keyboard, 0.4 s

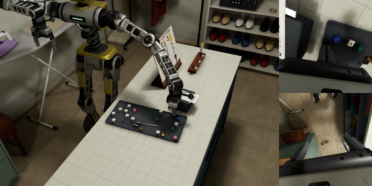R -572 781 1379, 0 100 0, 91 0 -41, 110. L 159 1086 1109, 0 100 0, -36 0 -93, 3. Base. Camera 1113, -2 64 77, 100 4 0

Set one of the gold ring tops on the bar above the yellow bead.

L> d2 r42 w1 q2 l1 x3
